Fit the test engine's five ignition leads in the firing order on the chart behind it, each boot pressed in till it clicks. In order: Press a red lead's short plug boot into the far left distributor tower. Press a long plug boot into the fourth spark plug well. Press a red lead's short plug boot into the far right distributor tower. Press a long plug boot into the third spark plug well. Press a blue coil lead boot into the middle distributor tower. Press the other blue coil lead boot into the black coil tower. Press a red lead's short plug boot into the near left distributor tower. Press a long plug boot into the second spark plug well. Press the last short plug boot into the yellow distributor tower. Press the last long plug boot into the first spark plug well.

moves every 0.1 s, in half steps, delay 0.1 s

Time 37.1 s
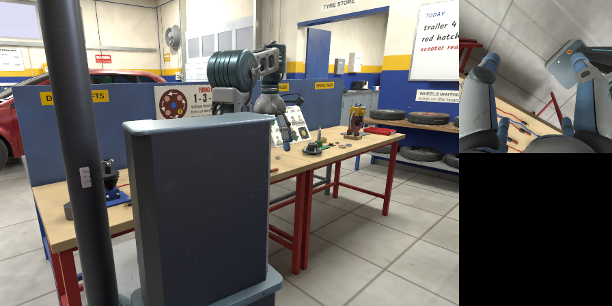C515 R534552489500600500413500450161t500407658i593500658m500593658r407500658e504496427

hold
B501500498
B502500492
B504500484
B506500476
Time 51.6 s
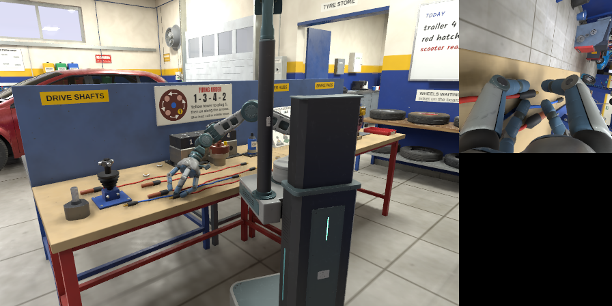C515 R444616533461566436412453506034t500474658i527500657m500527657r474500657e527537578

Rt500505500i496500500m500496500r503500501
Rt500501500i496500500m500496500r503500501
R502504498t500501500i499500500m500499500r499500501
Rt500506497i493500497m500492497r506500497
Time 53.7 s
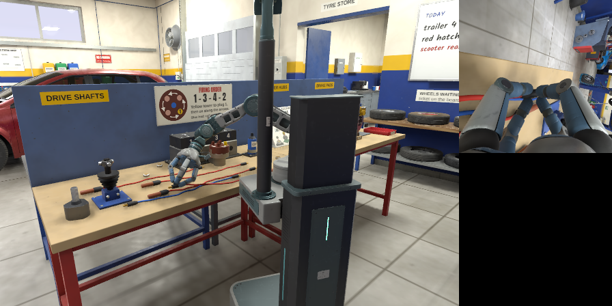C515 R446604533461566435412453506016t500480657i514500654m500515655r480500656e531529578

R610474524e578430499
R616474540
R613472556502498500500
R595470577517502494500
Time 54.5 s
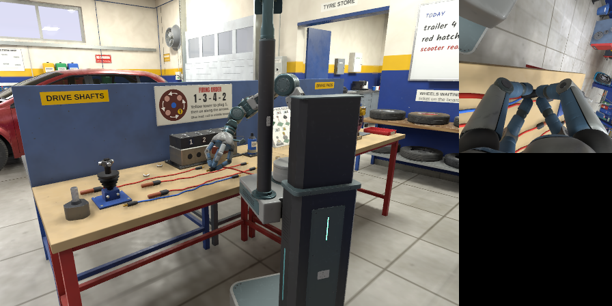C515 R483593558463580453410457499016t500480657i514500654m500515655r480500656e564507573

R476474622560500476500
R466474622560496476500t500502500i499500500m500499499r503500499
R462474621558494475500t500499503i502500503m500501503r498500503
R469476597546492477500t500499502r498500503
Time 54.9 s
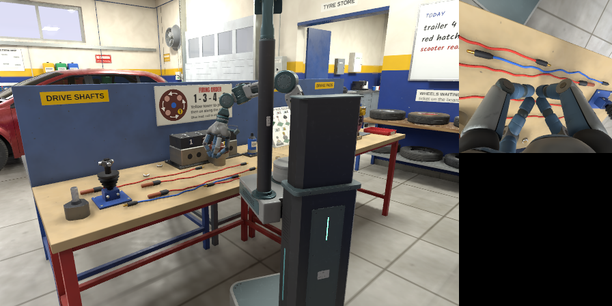C515 R480588584477597490404476483011t500485655i514500654m500515654r485500654e561505573

R482486549526496486500t500501502i501500503m500501503r499500503
Rt500504500i498500501m500497501r502500501
Rt500504500i496500500m500495500r504500500
Rt500505500i495500500m500495500r505500500
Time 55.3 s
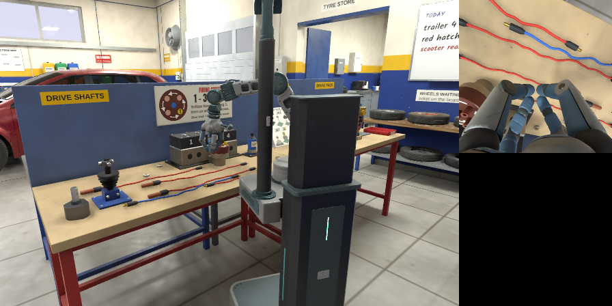C515 R477585597488599509403490477011t500485657i515500657m500515658r484500657e553506574

R500500500500500500500t500504500i495500500m500495500r505500500
Rt500505500i495500500m500495500r505500500
Rt500506500i494500500m500494500r506500500 B498500500
Ri493500499m500494499r507500499 B488500500
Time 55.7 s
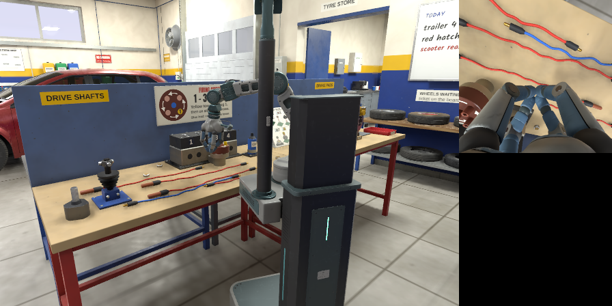C515 R477585597488599510403490477003t500489658i512500658m500511659r487500658e553506573

Rt500508496i488500494m500488494r511500494 B473500500
Rt500507497i491500496m500491496r509500496 B459500500
Rr508500496 B451500500
Rt500507497i490500496m500491496r509500496 B450500500
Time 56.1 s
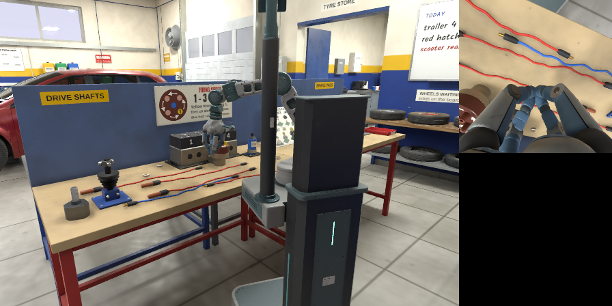C515 R480585587488599509403490477000t500491659i511500659m500510659r489500659e556506563

Rt500506497i491500496m500492496r508500497 B456500500
Ri492500496r507500497 B467500500
Rt500505497i493500496m500493496 B482500500
hold
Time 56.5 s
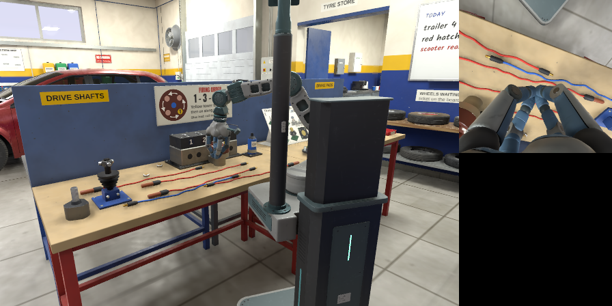C515 R485585568488599510403490477001t500490659i511500660m500510660r488500660e561506544

Ri492500496r507500496
Rt500506496i491500495m500491495r508500495
hold
Rt500506497r508500496
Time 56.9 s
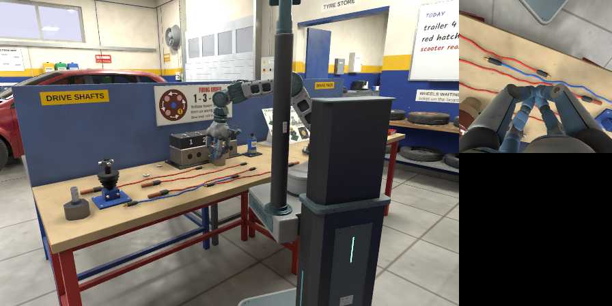C515 R485585567488599510403490477001t500490659i511500659m500510659r488500659e562506543

Ri492500496m500492496
hold
Rt500505497
hold
Rr507500496
R500502500498500500500t500504497i493500496m500493496
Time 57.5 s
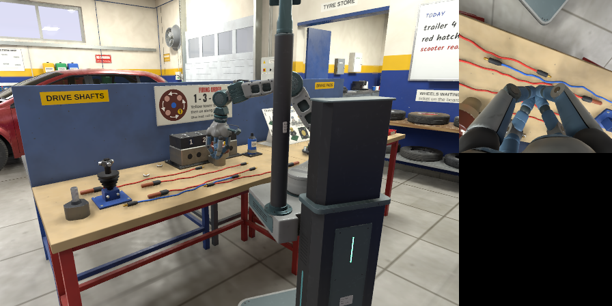C515 R485585568488599510403490477001t500490658i511500659m500510659r488500659e562506543

R497508503491504504500t500497499i500500498m500501498r500500498
R493518504484510510500t500486500i512500499m500513499r488500499
R486540501475516516500t500480500i519500499m500519499r482500500
R480558494466518522500r484500500
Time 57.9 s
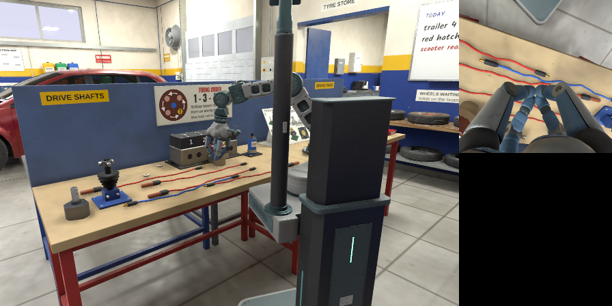C515 R484587568485599504403486481008t500486658i514500658m500513658r486500658e562507545

R478564484459520526500
R479558480456522531500t500498500i503500500
R482548484454522533500r499500500
R488540492454520533500t500501500
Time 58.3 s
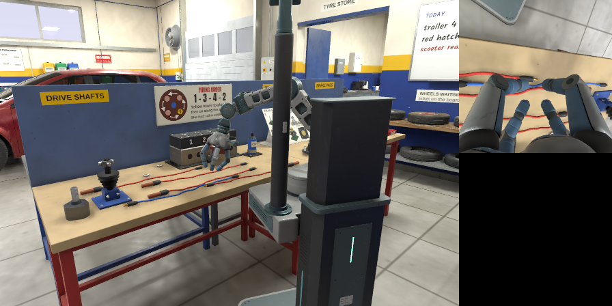C515 R479599564467593482406467501041t500470658i530500658m500529658r470500658e562512553

R495538507458518532500r501500500
R502538518465516528500
R504532520474512522500m500499500
R504526516481508517500t500501500i499500500
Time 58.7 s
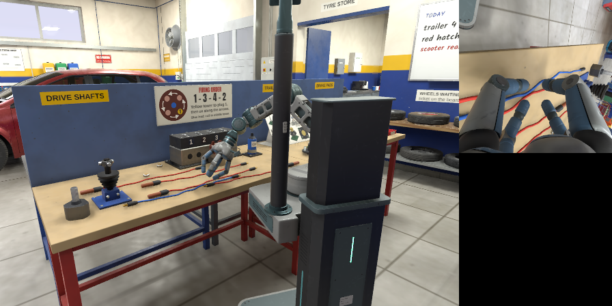C515 R477607565445575464416451525040t500471658i530500658m500529658r471500658e563520563

R502514510
hold
hold
R500502500
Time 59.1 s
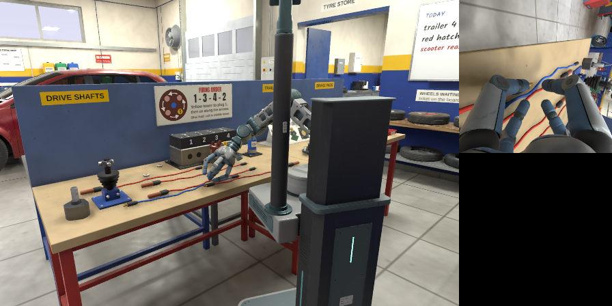C515 R478610567439568460421448533038t500471658i529500658m500529658r471500658e564524568

R502516498
R503528495498500500500e500518500
R503530495
R502526498t500506500i494500500m500494500r506500500
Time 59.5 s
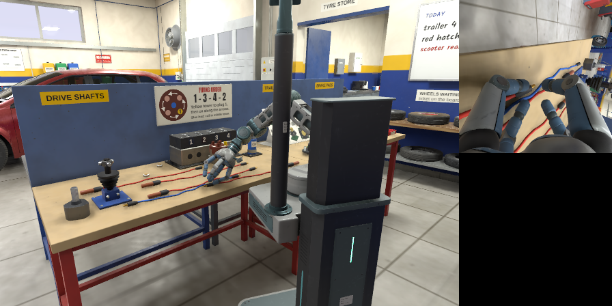C515 R478613566439568459421448533038t500471658i529500658m500529658r471500658e564526568

R500518498
R503512495500500500500t500506500i494500500m500494500
R502508491t500502499i497500499m500498499
R502506491t500515493i478500489m500479489r519500491
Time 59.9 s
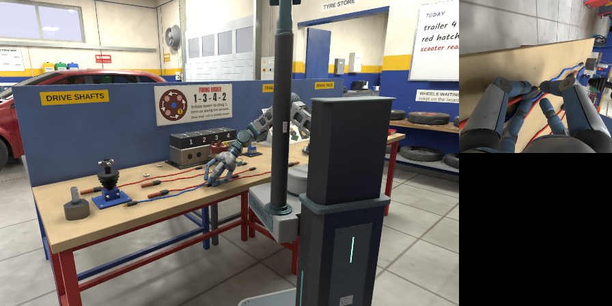C515 R478617566438567460422447533028t500477658i524500658m500523658r478500657e563528569

R503506493t500527484i462500475m500462475r536500476
Rt500530481i460500469m500460469r542500468
Rt500526483i473500479m500473479r538500472
Rt500524486i477500483m500476483r535500476
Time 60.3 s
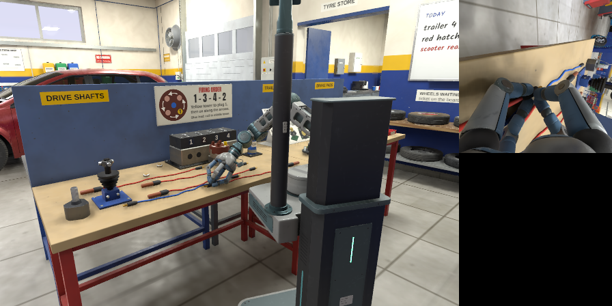C515 R478617566438567460422447533008t500482656i508500651m500509651r481500656e563529568

Rt500522487i478500484m500478484r533500477
R502500498i479500485m500478485r532500478
R502492498t500521488i480500485m500479485r532500479
R500482498t500525485i475500481m500475481r536500474
R498470500t500524486i476500482m500476482r535500475
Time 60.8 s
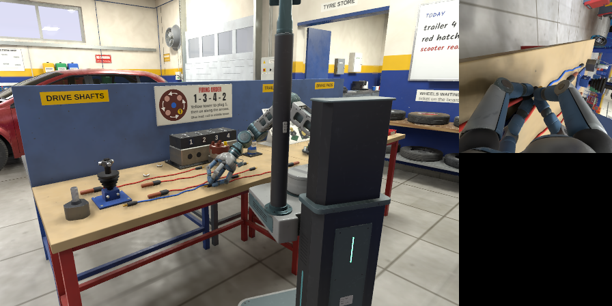C515 R479617565438567459421448533008t500482655i508500651m500509651r481500656e563528568

R500462500t500519490i483500488m500482488r528500482
R500454500t500515493i488500493m500488493r523500487
R500454500
R500470500m500487492
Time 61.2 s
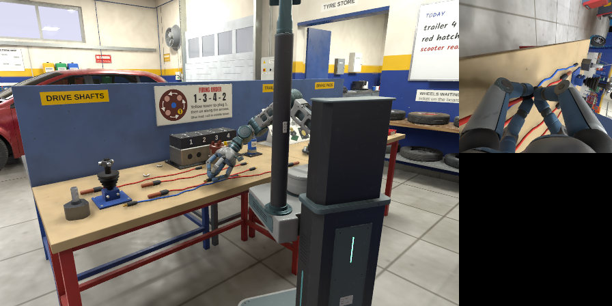C515 R479609565438567459421448533009t500481656i509500652m500509652r481500656e565524566

hold
R500500500
hold
R498496502502500500500
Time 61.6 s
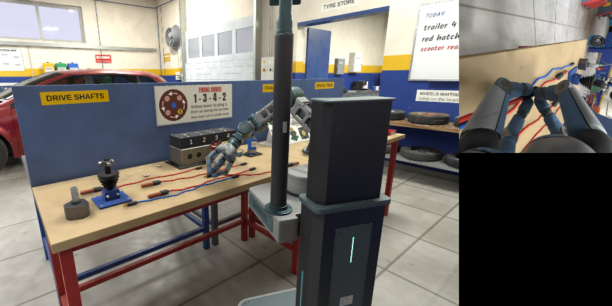C515 R479605565438567459421448533010t500481656i509500652m500510652r481500656e566522566

R498478509511500493500
R496460519521498485500
R491458543533498474500t500518490i484500489m500484489r527500484
R485464569542496468500
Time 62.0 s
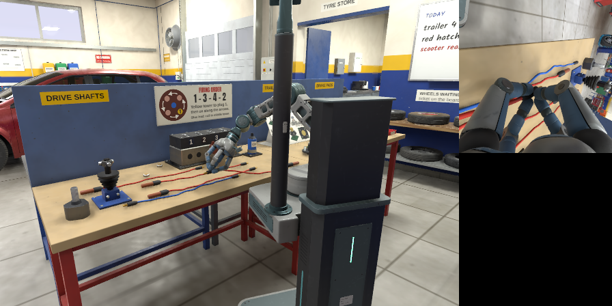C515 R478600568444576466417450527010t500481656i509500652m500509652r481500656e567518563

R479470589547494463500t500521488i480500486m500479486r531500480e463492490
R475474598549494462500t500525485i475500481m500475481r536500475
R472474603550494460500t500528482i471500476m500471476r540500469
R469470607550492460500t500530480i468500472m500468472r543500465
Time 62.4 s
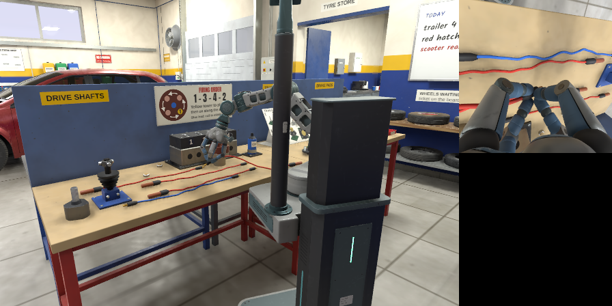C515 R475595588467594493406467509008t500482656i508500652m500509652r481500656e559515561

R470466605547490461500t500533476i465500467m500464467r546500459
R474464602543490462500e377498501
R480466601541490462500m500465467e367494499
R483466598540490460500t500532477
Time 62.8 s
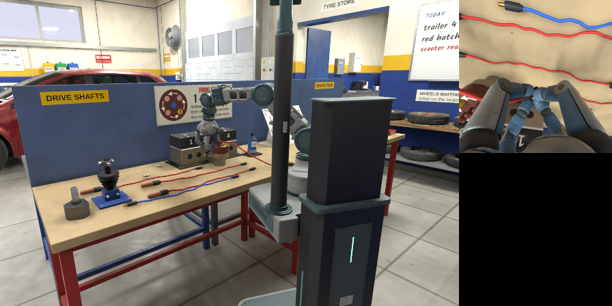C515 R470587612492597521400493495007t500483655i508500651m500508651r482500656e539517563

R493464598538488461500
R500464598536488459500
R508468601536488459500
R517478593533486458500
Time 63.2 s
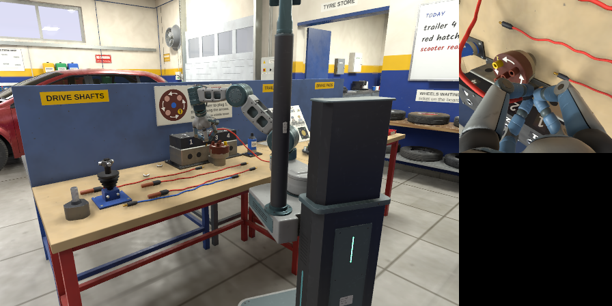C515 R469580633514589544403521488007t500483655i508500651m500508651r482500656e512518563

R525484583530486460500
R521496557524490468500
R514504534516494478500e475518497
R507506515510496488500e489502496
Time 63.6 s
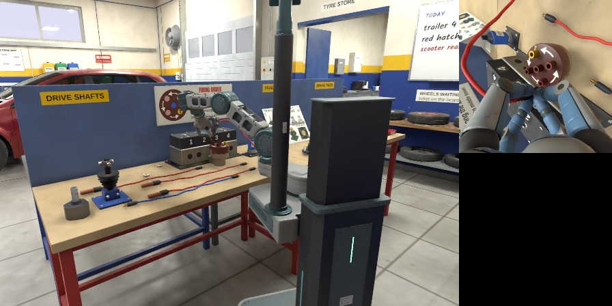C515 R473577648529574560412546486007t500483655i508500651m500508651r482500656e496526563

hold
hold
hold
hold
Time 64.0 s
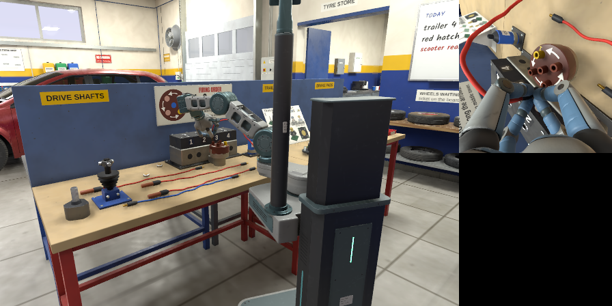C515 R474577649531572562414549486007t500483655i508500651m500508651r482500656e495526562

hold
hold
hold
R500500500502500498500
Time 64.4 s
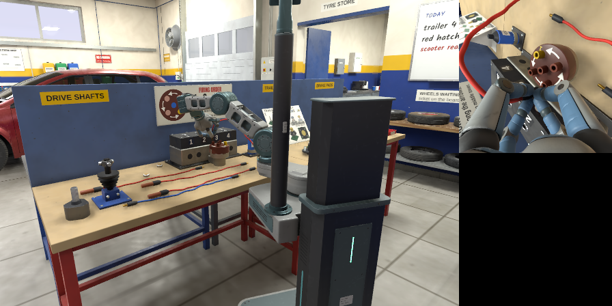C515 R474577649531572563414549486007t500483655i508500651m500508651r482500656e495526562

R500504500503498495500
R502506500505496493500
R504506501
R502506500
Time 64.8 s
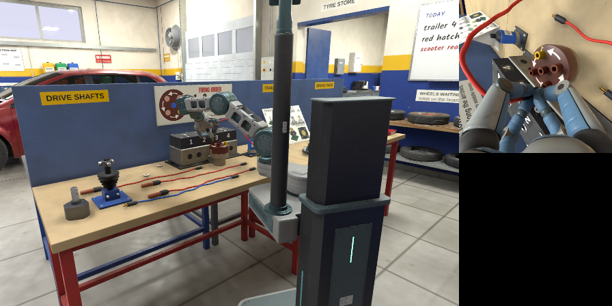C515 R474578650532569565416552486007t500483655i508500651m500508651r482500656e494526562

R500508500
R500510500
R500512500t500528482i470500474m500470474r542500467
R500512500t500523486i476500481m500475481r536500475
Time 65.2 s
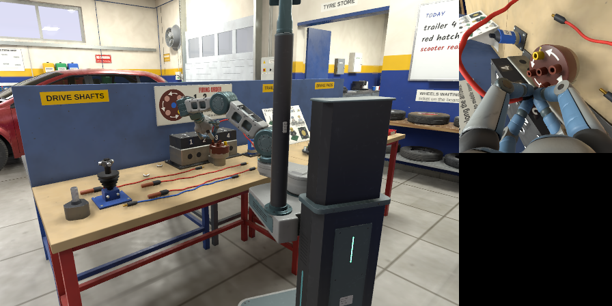C515 R474580650532569565416553486007t500483655i508500651m500508651r482500656e495526562

R500512500t500518490i482500488m500482488r529500482
R500514500i483500488r528500482
R500518502t500522487i478500483m500477483r533500477
R500518502t500525484i473500478m500473478r538500472
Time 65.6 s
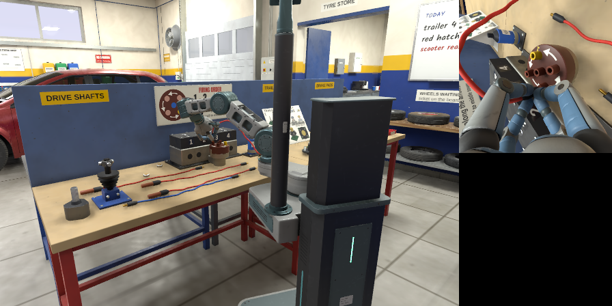C515 R474582649532569565416553486008t500482655i509500652m500509652r481500656e495526562

R500518500t500528482i470500474m500469474r542500467
R500520500t500531479i466500469m500466469r545500462
R500524502t500532477i465500467m500464467r546500459
R501528504
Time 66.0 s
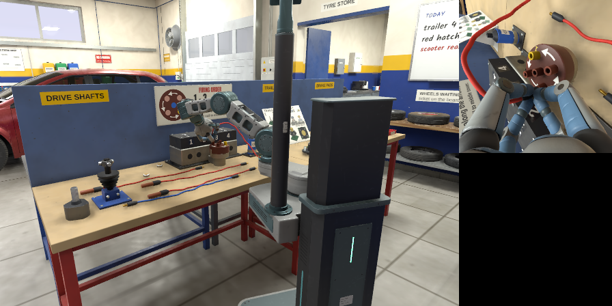C515 R474583649532568566416553487007t500483655i508500651m500508652r482500656e495526562

R501532504
R500528502
R500534502
R500538502
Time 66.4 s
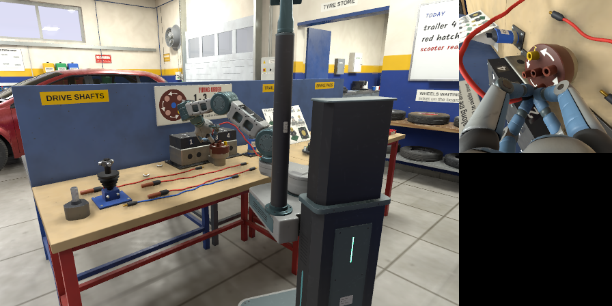C515 R474584650532567567416553487006t500483655i508500651m500508652r482500656e495526562

R498504502498500500500
R498500502496500499500
hold
R500502502
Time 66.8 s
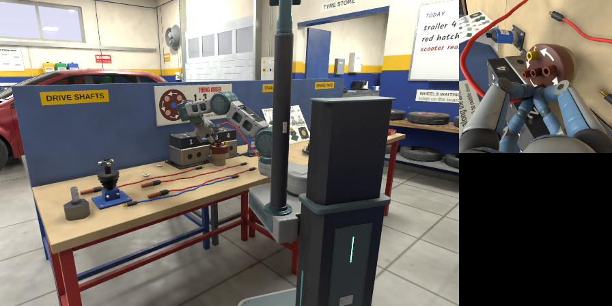C515 R474584650533568566416553487005t500484654i508500651m500508652r483500655e495526562

hold
hold
hold
hold
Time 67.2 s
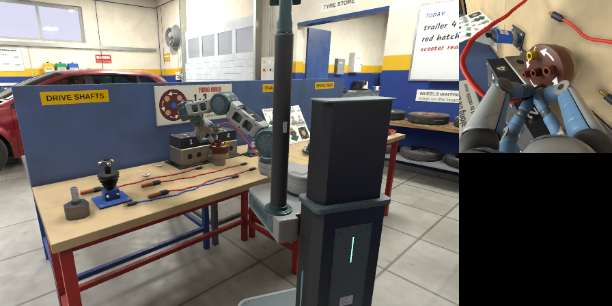C515 R474584650532568566416553487005t500484654i508500651m500508652r483500655e495526562

R500502500t500530479m500465467r545500461
R500500500t500523485i474500477m500473477r537500472
R500498500498500500500t500507497i495500496m500494496r515500492
R500496500497500503500t500493503i514500505m500514505r495500502
R500496500495500503500t500490503i517500505m500516505r492500502
R500494502495500503500t500490503i514500505m500514505r492500502
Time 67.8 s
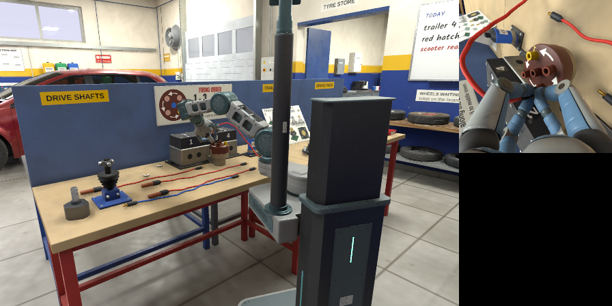C515 R474584649532569565416552486011t500482655i511500652m500511653r481500656e495526562

Rt500492502i508500503r493500502
Rt500497501r497500501
Rt500501500r500500499
Rt500503499r501500499
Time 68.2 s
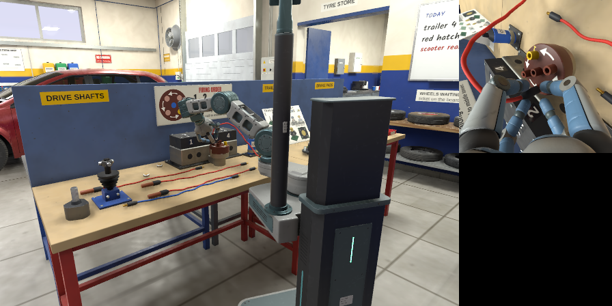C515 R474583649531571563415550485034t500472658i525500657m500525658r473500658e496526563

hold
R500498498r501500500
R499494496
R496490493
R495486489
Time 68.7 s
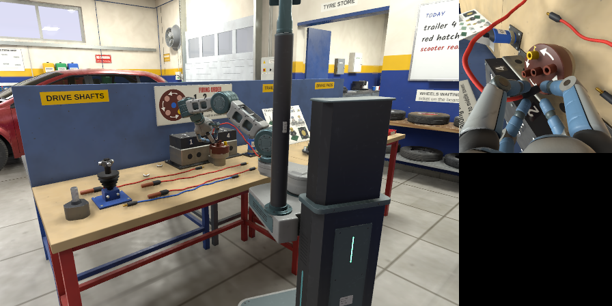C515 R474583649531571563415550485032t500475657i525500658m500525658r475500657e496526562

R492482483
R491476479t500494500i507500500m500507500r494500500
R488468474499504506500t500493500i508500500m500508500r493500500
R489460472501508514500
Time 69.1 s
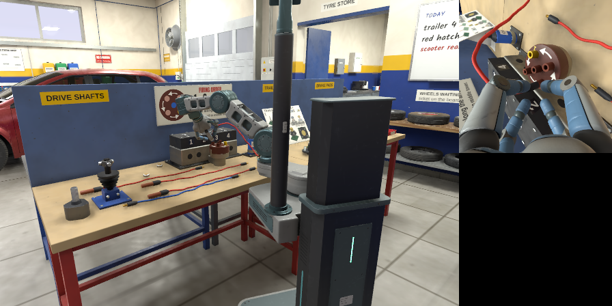C515 R472578645531571563415550485037t500472657i528500658m500528658r472500657e495525560

R501458475506516527500i503500500m500503500
R519460483511526539500
R537464490513532546500
R546472494514536546500
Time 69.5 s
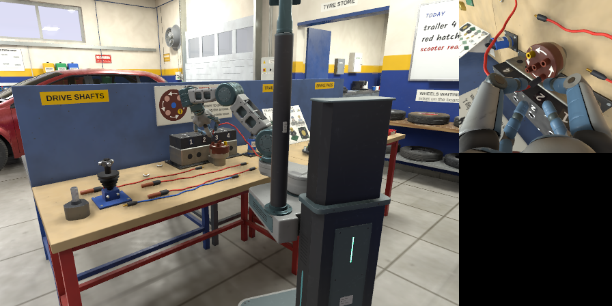C515 R473570641523574563405530500046t500468657i532500658m500532658r468500657e501516557

R554478494514540544500
R560484495513542540500
R567488495515544538500
R571492496514546536500
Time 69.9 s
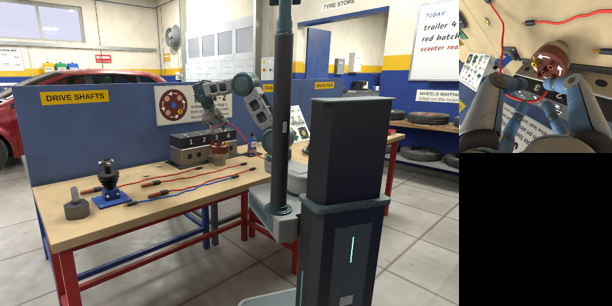C515 R485565639519573566405498530046t500468657i532500658m500532658r468500657e518506555

R573498498514548534500
R576500499513550530500e540490505
R576504499512552528500
R576506501512554526500
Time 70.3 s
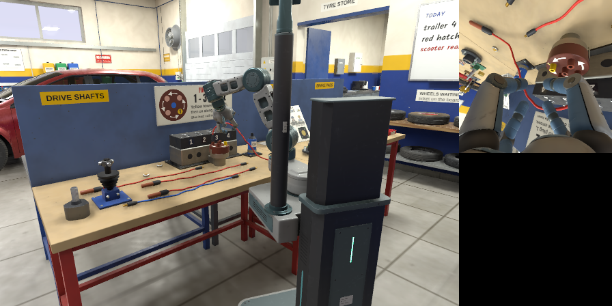C515 R500565639525571566424472559046t500468657i532500658m500532658r468500657e529502554

R574510502512554524500
R574512502509556523500
R575516504509556523500
R573516506509556521500
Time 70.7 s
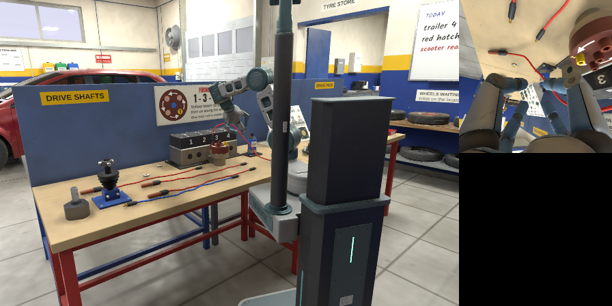C515 R517567639538572559460456580046t500468657i532500658m500532658r468500657e533502556

R573520506508556519500
R572522508508556517500
R570526511506558517500
R568528511505558515500
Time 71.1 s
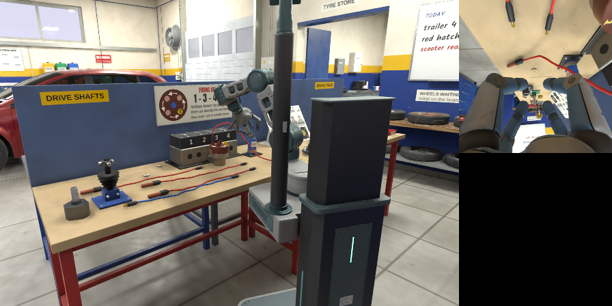C515 R532572640549574545502447585046t500468657i532500658m500532658r468500657e535503561

R569530513505558515500
R565534514504556516500
R566538518504556516500
R564540518503558514500
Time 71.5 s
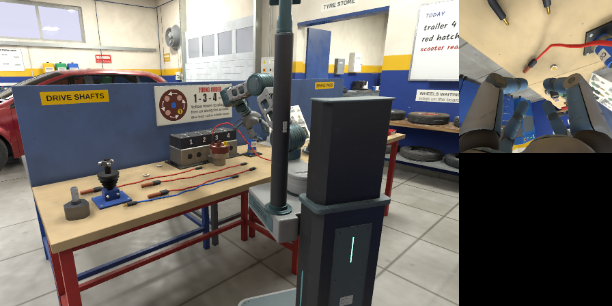C515 R547579642556579525543447574046t500468657i532500658m500532658r468500657e535507571

R560546519503558514500
R558552522501558514500
R557558524501558514500
R550566523501554514500
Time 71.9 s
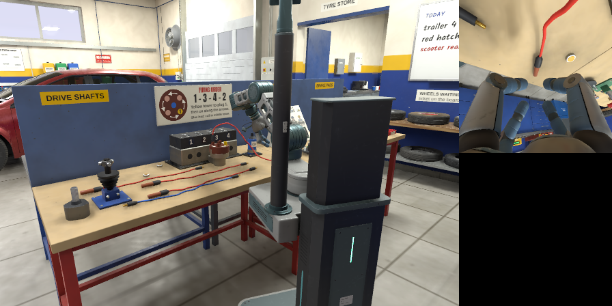C515 R560589646553585502575453547046t500468657i532500658m500532658r468500657e537516585

R542574521500544510500e512564555
R533574517501530506500e517544537
R517564513501514504500e518516516
R508546506e515498503
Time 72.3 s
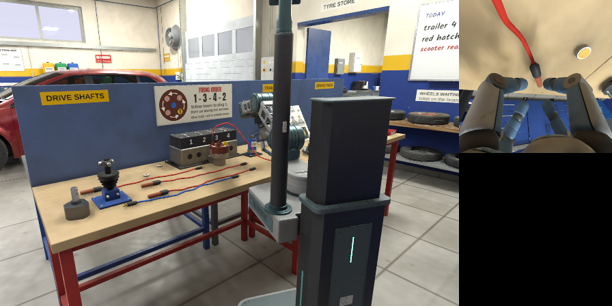C515 R568605649546588487588458523046t500468657i532500658m500532658r468500657e540530597

R501524504e508492498
Re503492497
hold
hold
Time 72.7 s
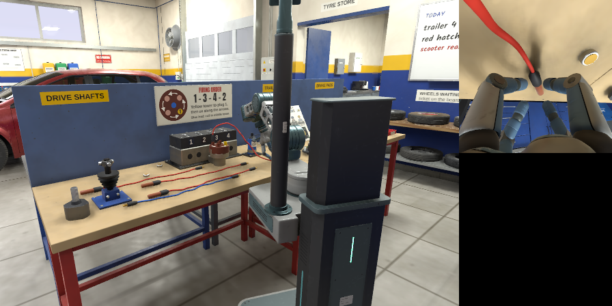C515 R568610650545588487588458522046t500468657i532500658m500532658r468500657e542530598

R498514502500500498500
R499528504499502496500
R499532504
R500526502t500504500i495500500m500495500r504500500
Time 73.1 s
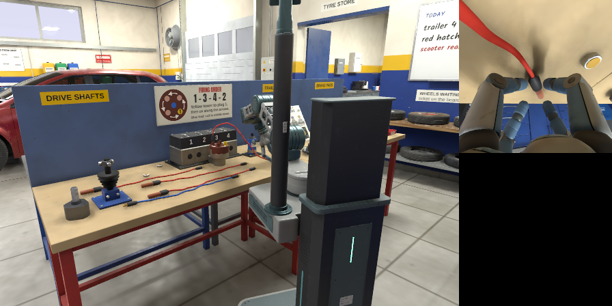C515 R568613651546588487588457522046t500468657i532500658m500532658r468500657e541532599

R500516500
R498510500t500504500i495500500m500494500r504500500
Rt500504500i495500500m500495500r504500500
Rt500499501i499500500r504500501
